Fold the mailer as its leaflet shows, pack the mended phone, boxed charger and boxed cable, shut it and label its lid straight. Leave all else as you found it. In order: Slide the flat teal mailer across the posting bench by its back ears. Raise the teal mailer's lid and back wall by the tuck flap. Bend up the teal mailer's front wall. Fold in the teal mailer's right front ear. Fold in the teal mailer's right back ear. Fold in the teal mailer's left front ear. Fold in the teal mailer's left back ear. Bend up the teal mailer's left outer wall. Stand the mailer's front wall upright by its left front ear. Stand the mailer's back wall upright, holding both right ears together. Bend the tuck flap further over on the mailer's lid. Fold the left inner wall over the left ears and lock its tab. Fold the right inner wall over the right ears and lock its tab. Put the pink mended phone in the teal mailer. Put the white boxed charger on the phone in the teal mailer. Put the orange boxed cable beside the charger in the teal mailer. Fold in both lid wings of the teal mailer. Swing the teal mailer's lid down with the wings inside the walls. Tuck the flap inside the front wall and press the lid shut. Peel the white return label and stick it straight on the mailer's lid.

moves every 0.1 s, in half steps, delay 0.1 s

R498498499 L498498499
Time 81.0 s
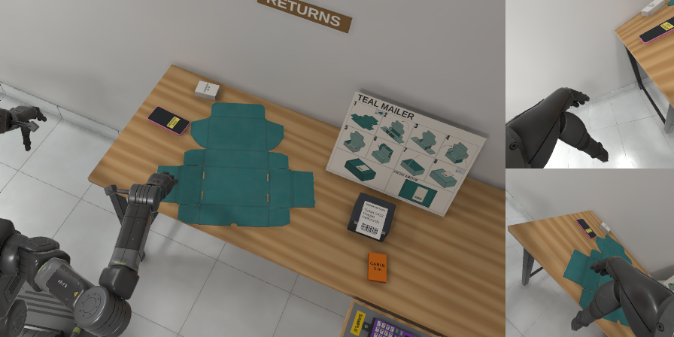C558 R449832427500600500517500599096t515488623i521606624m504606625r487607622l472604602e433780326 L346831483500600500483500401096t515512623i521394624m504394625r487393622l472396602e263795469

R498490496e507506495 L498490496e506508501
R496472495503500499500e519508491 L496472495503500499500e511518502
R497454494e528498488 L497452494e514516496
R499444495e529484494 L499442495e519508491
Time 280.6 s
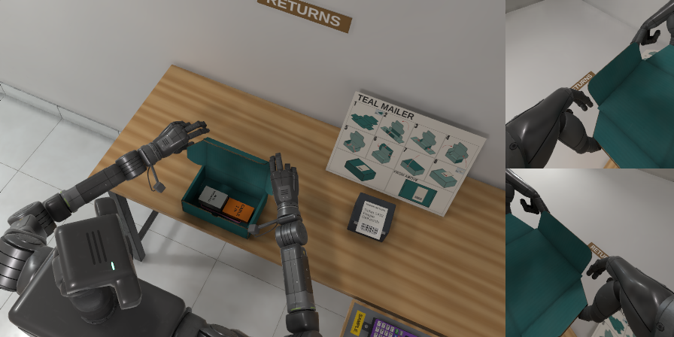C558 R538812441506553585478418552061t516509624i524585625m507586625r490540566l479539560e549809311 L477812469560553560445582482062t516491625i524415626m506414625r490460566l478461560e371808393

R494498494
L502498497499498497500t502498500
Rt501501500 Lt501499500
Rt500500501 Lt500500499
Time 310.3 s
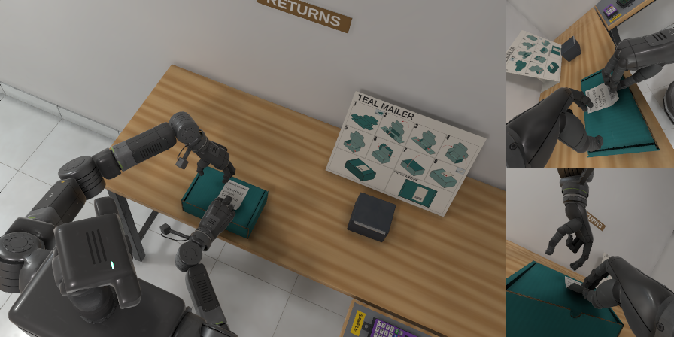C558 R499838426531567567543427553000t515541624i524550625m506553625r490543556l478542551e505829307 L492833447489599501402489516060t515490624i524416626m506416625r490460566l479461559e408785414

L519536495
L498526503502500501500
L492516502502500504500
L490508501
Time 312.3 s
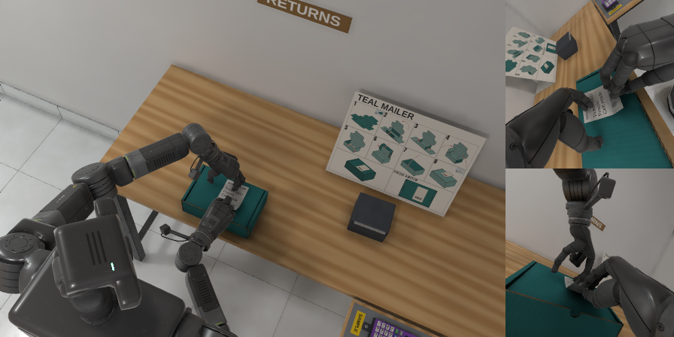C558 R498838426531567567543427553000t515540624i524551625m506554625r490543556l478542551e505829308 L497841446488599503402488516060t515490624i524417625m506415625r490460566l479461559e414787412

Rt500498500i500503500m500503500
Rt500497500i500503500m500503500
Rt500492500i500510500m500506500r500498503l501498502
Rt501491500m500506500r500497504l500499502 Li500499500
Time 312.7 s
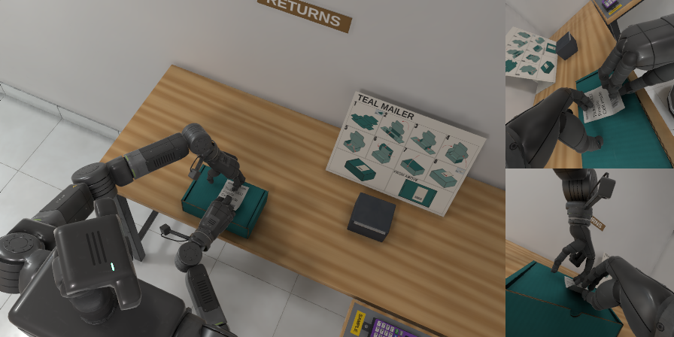C558 R498838426531567567543427553003t514537624i524553625m506557625r490543556l478542551e505829307 L497841446488599503402488516060t515490624i524416625m506415625r490460566l479461559e414787412

Rt501491500r500498507l501498506
Rt501493500l500500504
R497498501t502496500r500500504l500499502 Lm500501501
Rr500500502l500500502
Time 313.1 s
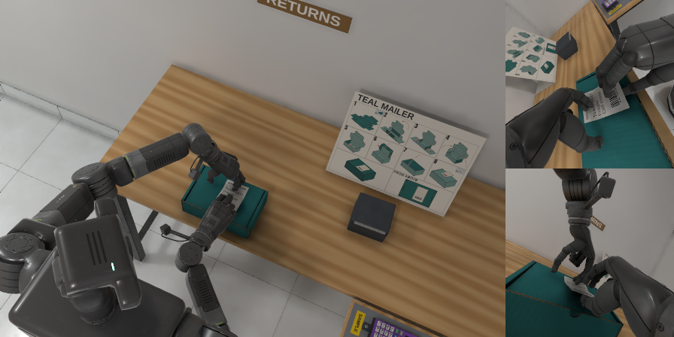C558 R499838426531567567543427553020t514528624i524562625m506562625r490541563l478540556e505829308 L497841446488599503402488516060t515490624i524416625m507415625r490460566l479461559e414787412

R495498497r500500502
R493496492t502500500r500500502 Li500499500
R489496482l500500502 Lm499501501
R486496469t500503500
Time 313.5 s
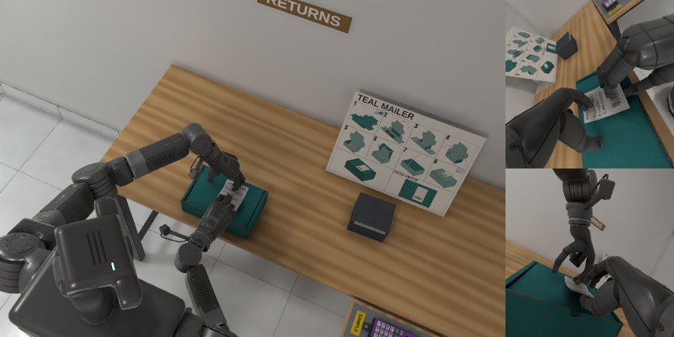C558 R498838425531567567543427553020t516527624i524562625m506562625r490540566l478540558e505829307 L497841446488599503402488516060t515490624i524416625m507416625r490460566l479461559e414787412

R485496461t499504500
R486494460l501499501
R502490462 L497504498499500502500
R518488464 L501502498497500501500
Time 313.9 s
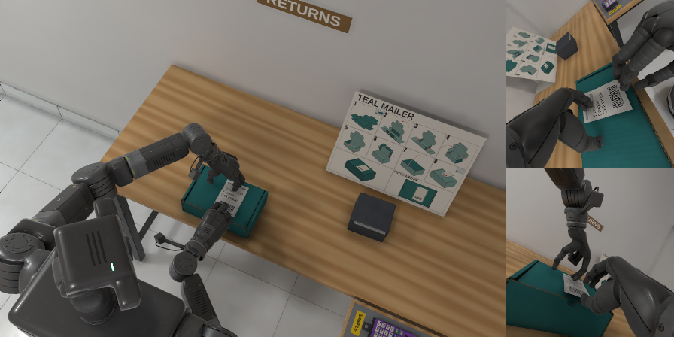C558 R495837417531567567543427553017t515530624i524562625m506562625r490540566l479539560e504829301 L497841446488599503402488516060t515490624i524415625m506416625r490460566l479461559e414787412

R535486465 L498500487498500499500m500501501
R542484467 L489500468
R542482467 L479500453e453516501
R541482466 L473502447m501499500
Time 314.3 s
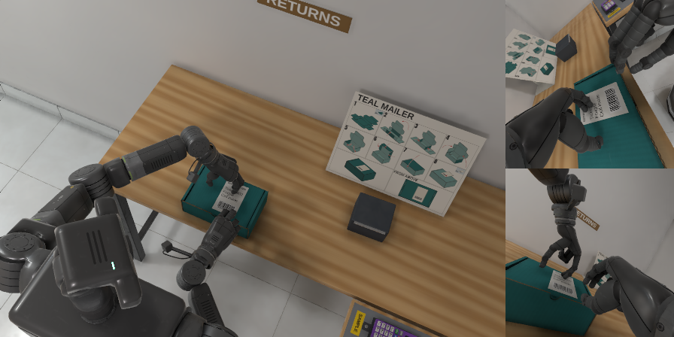C558 R502834411531567567543427553016t515531624i524562625m506562625r490540566l479539560e509829294 L496841442489599503402489516059t515490624i524415625m505417626r490460566l479461559e412789412

R542482464 L473502447i500501500m501498500
R541482466 L475502448
R542482467 L478500455499500502500
R542484467 L481502468
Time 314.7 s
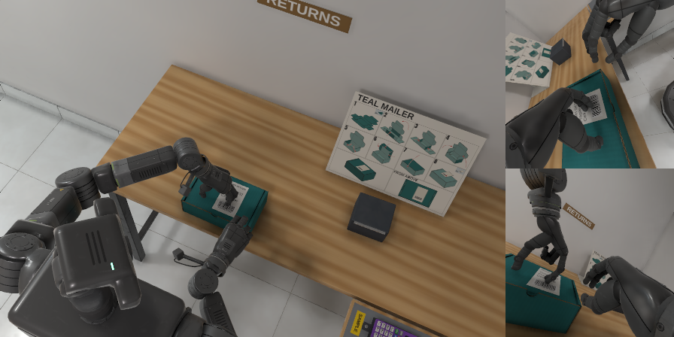C558 R511831404531567567543427553016t515531624i524562625m506562625r490540566l479539560e516827287 L491841432489599503402489516060t515491624i524416625m506416626r490460566l479461559e402792411

R542484467 L487504483500500504500
R542482467 L490506494
R534486474 L494506499500500504500
R517492487 Lm501500500
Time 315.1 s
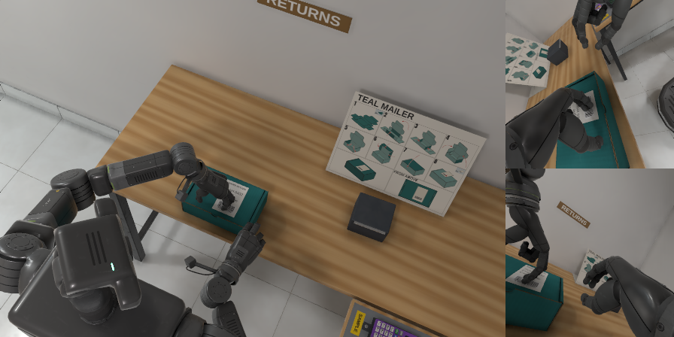C558 R519827397531567567543427553016t515531624i524562625m506562625r490540566l479539560e523823280 L489841429488599503402487516060t515491624i524416625m506415625r490460566l479461559e399793411

L496506500
hold
hold
R500498500
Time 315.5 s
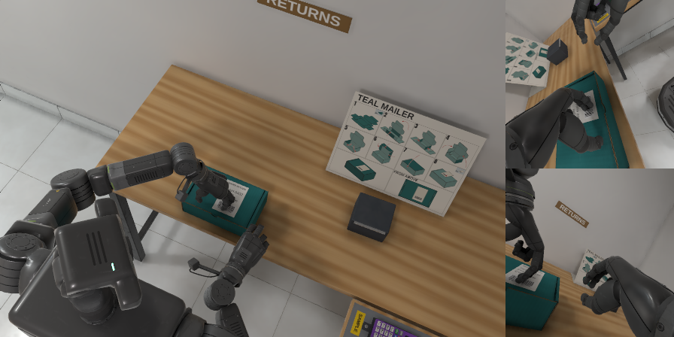C558 R521827396531567567543427553016t515531624i524562625m506562625r490540566l479539560e525822278 L489841429487599503402487516060t515491624i524416625m506415625r490460566l479461559e399793411

hold
L498502499499500502500t500506500i500494500m501495501
L504494498498500499500t500510500i500490500m501489501
L498478499498500496500i500490500m501487500
L487454502m500488500
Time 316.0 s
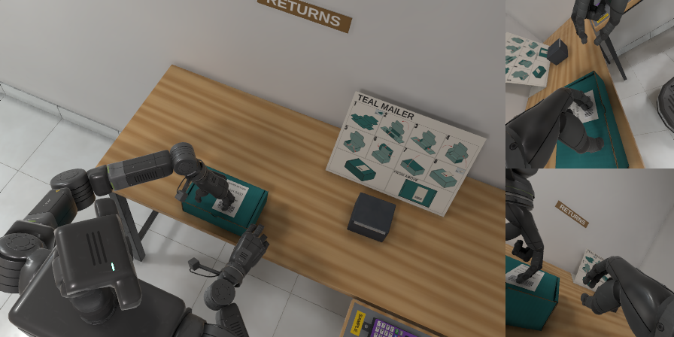C558 R521827396531567567543427553016t515531624i524562625m506562625r490540566l479539560e525822278 L489841429488599503402487516069t515495624i524411626m507412626r490460566l479461559e399793411

L464438509m499498500
L440436511m499503500
L419446513498500499500
L403464511
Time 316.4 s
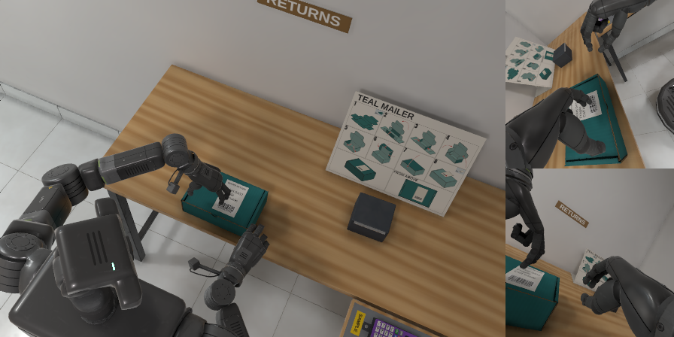C558 R521827396531567567543427553016t515531624i524562625m506562625r490540566l479539560e525822278 L483831430489599502402489516081t515500624i524405626m506403626r490460566l479461559e392790413

L394478510
L391482508
L391484508
L391484508
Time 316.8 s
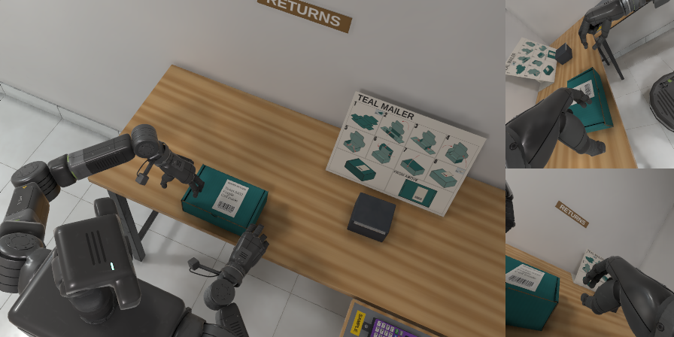C558 R521827397531567567543427553016t515531624i524562625m506562625r490540566l479539560e525822278 L463825432490599502402490516080t515501624i524405626m506405625r490460566l479461559e374787411

L414488508e425472482
L456492504
hold
hold
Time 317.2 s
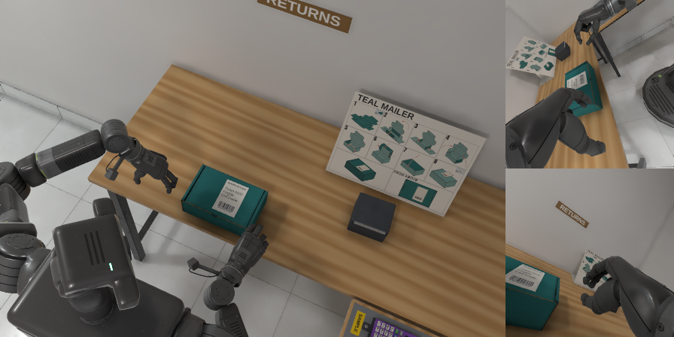C558 R520827396531567567542427553016t515531624i524562625m506562625r490540566l479539560e525822278 L446823433490599502402490516080t515501624i524405626m506405625r490460566l479461559e359783407

hold
hold
L501500498
L501502498
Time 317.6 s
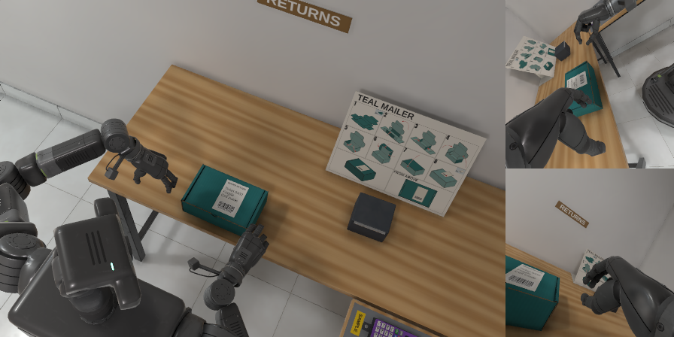C558 R521827396531567567543427553016t515531624i524562625m506562625r490540566l479539560e525822278 L446823433490599501402490516080t515501624i524405626m506405625r490460566l479461559e359783408

hold
hold
hold
L500500500
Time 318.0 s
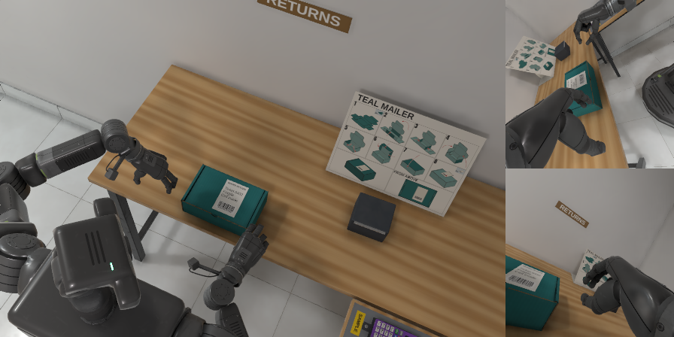C558 R520827396531567567543427553016t515531624i524562625m506562625r490540566l479539560e525822278 L446823433490599501402490516080t515501624i524405626m506405625r490460566l479461559e359783407

hold
hold
hold
hold
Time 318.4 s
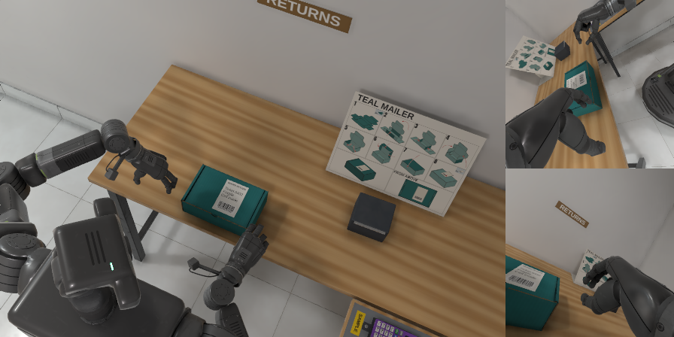C558 R520827396531567567543427553016t515531624i524562625m506562625r490540566l479539560e525822278 L446823433490599501402490516080t515501624i524405626m506405625r490460566l479461559e359783407

hold
hold
hold
hold
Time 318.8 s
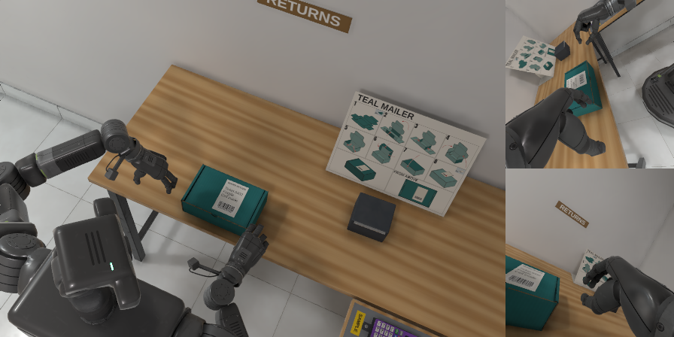C558 R520827396531567567543427553016t515531624i524562625m506562625r490540566l479539560e525822278 L446823433490599501402490516080t515501624i524405626m506405625r490460566l479461559e359783407

done
